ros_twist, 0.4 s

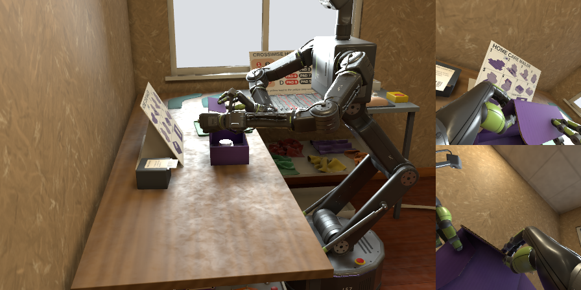R 530 31 977, 98 -5 -18, 18 -1 98, 0, tips 14 41 124, 24 56 127, 5 56 127, -10 43 56, -22 42 51. L 591 133 948, -6 -95 -32, -100 6 2, 5, tips 14 -33 124, 24 -53 125, 6 -54 124, -10 -43 57, -21 -41 52. Base. Camera 700 1738 1447, -8 -93 -36, -100 10 -2

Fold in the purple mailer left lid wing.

right_twist: {linear: {x: 0.003, y: -0.001, z: 0.012}, angular: {x: 0.01, y: 0.13, z: -0.01}}
right_gripper: {position: 0.002}
right_thumb: {thumb_x: -0.008, thumb_y: -0.059, thumb_z: 0.023}
right_index: {index_x: 0.008, index_y: 0.040, index_z: 0.013}
right_middle: {middle_x: -0.001, middle_y: 0.041, middle_z: 0.016}
right_ring: {ring_x: 0.000, ring_y: 0.000, ring_z: 0.000}
right_little: {little_x: 0.000, little_y: 0.000, little_z: 0.000}
left_twist: {linear: {x: 0.003, y: 0.012, z: 0.002}, angular: {x: 0.00, y: 0.00, z: 0.00}}
left_gripper: {position: 0.008}
left_thumb: {thumb_x: 0.000, thumb_y: 0.016, thumb_z: 0.002}
left_index: {index_x: 0.002, index_y: -0.016, index_z: 0.004}
left_middle: {middle_x: 0.001, middle_y: -0.010, middle_z: 0.001}
left_ring: {ring_x: -0.003, ring_y: 0.000, ring_z: 0.001}
left_little: {little_x: -0.002, little_y: 0.000, little_z: 0.000}
cmd_vel: {linear: {x: 0.000, y: 0.000}, angular: {z: 0.000}}
